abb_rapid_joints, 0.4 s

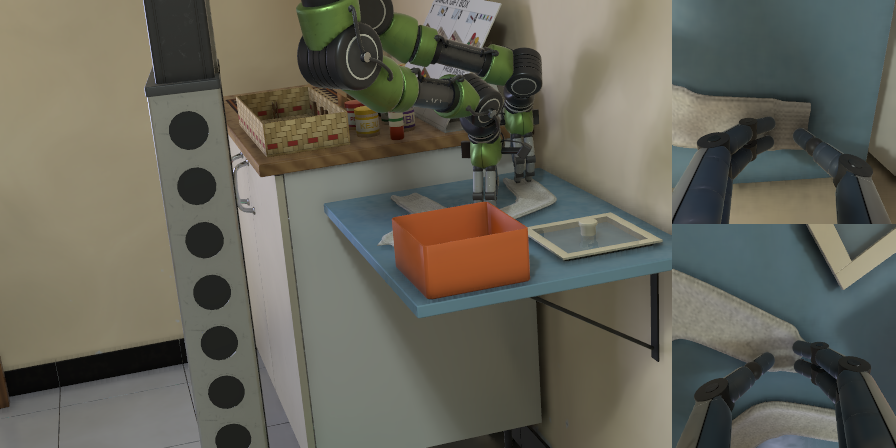R joints -38 3 71 27 -40 137, 411 73 28, 0 0 -100, -42 -91 0, 20, tips 0 -19 146, 12 18 146, -12 18 146. L joints 1 17 53 -42 -72 -79, 537 297 27, 0 0 -100, 6 100 0, 19, tips 0 19 146, 12 -18 146, -12 -18 146. Torso joints 814. Base. Camera -41 -1773 611, 8 95 -30, 99 -12 -10
T_ROB_R: MoveAbsJ [-37.5,3.2,70.5,27.1,-40.3,136.7], vmax, fine, tool0;
T_ROB_R: g_MoveTo 19.6;
T_ROB_R: Set_thumb [0.0,-19.0,145.5];
T_ROB_R: Set_index [11.5,17.7,146.4];
T_ROB_R: Set_middle [-11.5,17.7,146.4];
T_ROB_L: MoveAbsJ [0.7,16.7,52.6,-42.3,-71.5,-79.4], vmax, fine, tool0;
T_ROB_L: g_MoveTo 19.4;
T_ROB_L: Set_thumb [0.0,18.7,145.8];
T_ROB_L: Set_index [11.5,-17.8,146.3];
T_ROB_L: Set_middle [-11.5,-17.8,146.3];
Set_torso [814.5];
Set_base [0.0,0.0,0.0];

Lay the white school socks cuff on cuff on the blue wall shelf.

T_ROB_R: MoveAbsJ [-37.1,4.6,67.2,29.3,-39.6,133.8], vmax, fine, tool0;
T_ROB_R: Set_thumb [0.0,-19.1,145.8];
T_ROB_R: Set_index [11.5,18.1,146.5];
T_ROB_R: Set_middle [-11.5,18.1,146.5];
T_ROB_L: MoveAbsJ [1.0,17.6,49.5,-42.9,-69.7,-78.0], vmax, fine, tool0;
T_ROB_L: g_MoveTo 19.5;
T_ROB_L: Set_thumb [0.0,18.9,145.9];
T_ROB_L: Set_index [11.5,-18.1,146.4];
T_ROB_L: Set_middle [-11.5,-18.1,146.4];
Set_base [0.1,0.0,0.0];
